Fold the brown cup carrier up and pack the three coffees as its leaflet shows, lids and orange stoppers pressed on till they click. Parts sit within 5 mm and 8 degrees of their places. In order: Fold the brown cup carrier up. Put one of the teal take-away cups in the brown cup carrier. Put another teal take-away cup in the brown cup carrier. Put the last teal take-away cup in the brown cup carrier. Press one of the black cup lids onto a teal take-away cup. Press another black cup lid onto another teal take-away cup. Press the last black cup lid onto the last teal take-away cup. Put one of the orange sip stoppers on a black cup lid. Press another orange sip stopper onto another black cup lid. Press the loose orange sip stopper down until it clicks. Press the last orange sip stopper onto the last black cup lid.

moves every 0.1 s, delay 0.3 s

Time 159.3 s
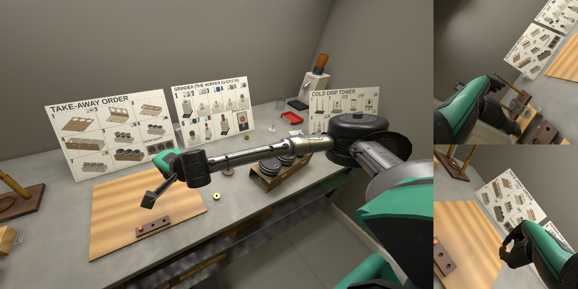C540 R467602335489595529428473563001t515536623i516559624m506545563r490542556l478541551e572552318 L367582270478588542505544410096t515510624i521396625m504396625r488395622l472398604e414587162 E474536

R542478531506498503500
R545481530505500502500
R547484529
R549488527501502501500
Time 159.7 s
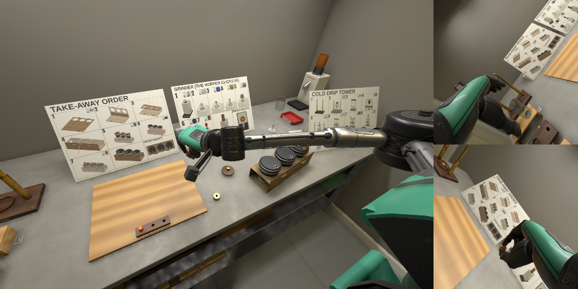C540 R482591349483591538425463555001t515536623i516559624m506545563r490542556l478541551e591545310 L367582270478588542505544410096t515510624i521396625m504396625r488395622l472398604e414587162 E474536

R551492524500504501500
R552495521498506500500
R553499519496508498500
R554503516495509498500
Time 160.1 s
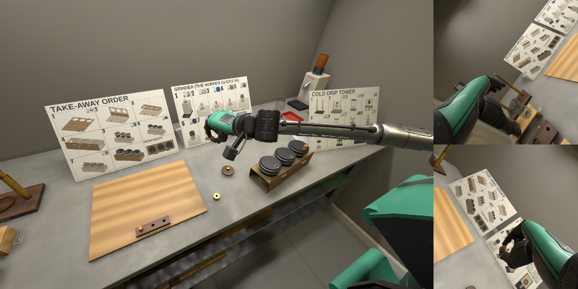C540 R502585361482589542427459555001t515536623i516559624m506545563r490542556l478541551e605540298 L367582270478588542505544410096t515510624i521396625m504396625r488395622l472398604e414587162 E474536

R554507513494510498500
R554508512493511498500
R554510510491512497500e510498482
R554513508490512498500
